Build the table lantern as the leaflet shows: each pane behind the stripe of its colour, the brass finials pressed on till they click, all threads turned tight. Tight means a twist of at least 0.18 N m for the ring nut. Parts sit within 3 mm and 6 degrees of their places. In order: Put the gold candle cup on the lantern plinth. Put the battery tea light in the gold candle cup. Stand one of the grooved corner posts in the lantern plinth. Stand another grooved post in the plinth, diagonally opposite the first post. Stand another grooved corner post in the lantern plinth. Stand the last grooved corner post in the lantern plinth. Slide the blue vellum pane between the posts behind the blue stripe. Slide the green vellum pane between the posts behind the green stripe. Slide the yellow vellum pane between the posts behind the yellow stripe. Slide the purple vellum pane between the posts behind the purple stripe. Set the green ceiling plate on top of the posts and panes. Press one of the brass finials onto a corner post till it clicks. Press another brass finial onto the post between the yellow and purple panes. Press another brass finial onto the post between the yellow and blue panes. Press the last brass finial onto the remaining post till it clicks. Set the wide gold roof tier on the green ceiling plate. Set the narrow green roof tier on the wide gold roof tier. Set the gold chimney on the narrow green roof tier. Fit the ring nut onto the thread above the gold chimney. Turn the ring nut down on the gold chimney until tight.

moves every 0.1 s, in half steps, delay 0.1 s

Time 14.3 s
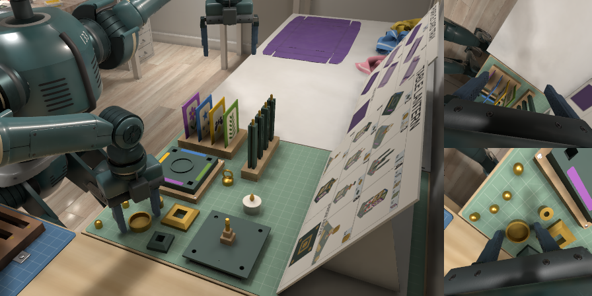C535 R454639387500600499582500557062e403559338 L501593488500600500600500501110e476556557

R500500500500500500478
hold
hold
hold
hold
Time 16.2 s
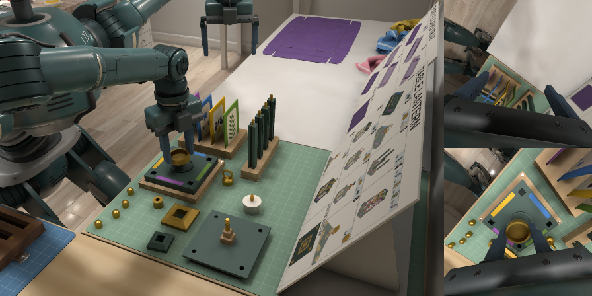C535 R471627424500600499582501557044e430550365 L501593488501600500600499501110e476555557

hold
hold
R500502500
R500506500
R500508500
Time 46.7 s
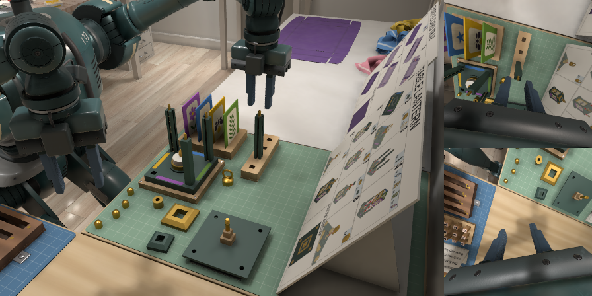C535 R442593361500600499598500519045e374554334 L515600433500600500590500457027e490551504

hold
hold
hold
L500524500
L500546500
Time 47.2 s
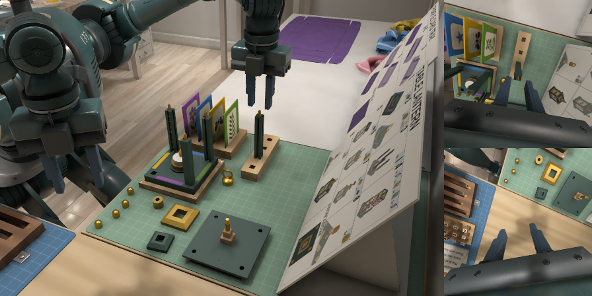C535 R442593361500600499598500519045e374554334 L515600433501600500591499458027e491551504

L500552500e507516504
L498540500
L498520500
L500506500
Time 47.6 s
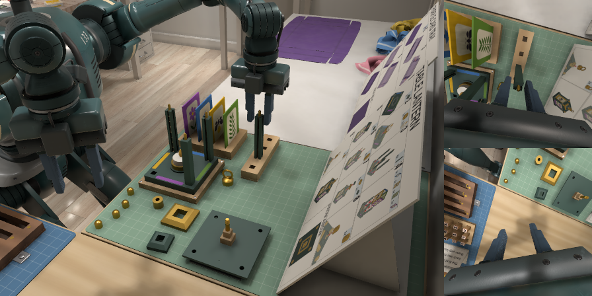C535 R442593361500600499598500519045e374553334 L515610433501600500591500457027e492554505

hold
L500500500500500500482
hold
hold
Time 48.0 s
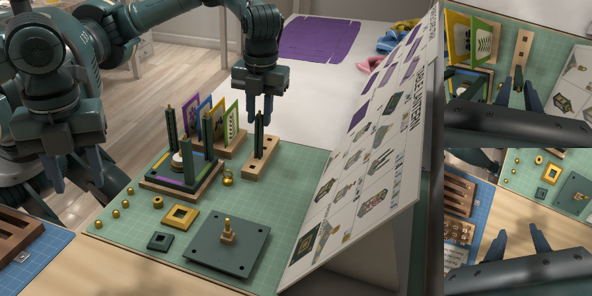C535 R442593361500600499598500519045e374554334 L515611433501600500591499458020e492555505

hold
hold
hold
L500476500500500500504
L500448500
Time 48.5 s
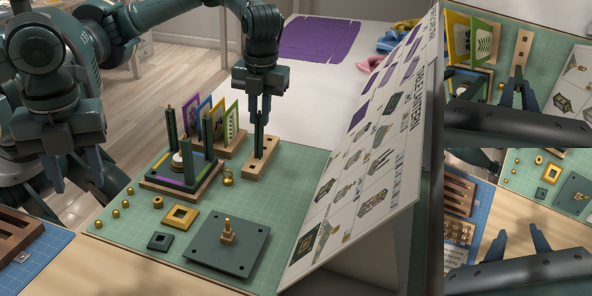C535 R442593361500600499598500519045e374554334 L515611433501600500591499458015e492555505

L500416500
L498396500e479456486
L495382497500494500500e470448480
L483382494500486500500e467450475
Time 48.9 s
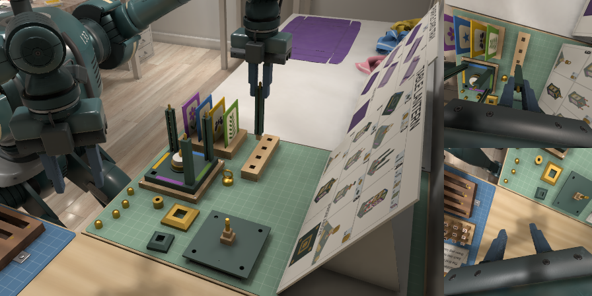C535 R442593361500600499598500519045e374553334 L515590433501600500591500458015e489548503

L452402488500464500500e468452482
L420424482500440500500e463450491
L397456476500422500500e464452497
L383486473500410500500e463456499
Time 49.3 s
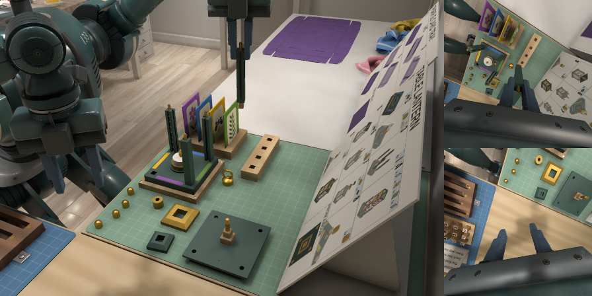C535 R442593361500600499598500519045e374554334 L505572431501600500599499483015e482537499

L381502472500408502500e460458496
L379510472500408502500e455456491
L379518472500406502500e450456485
L385530473500410502500
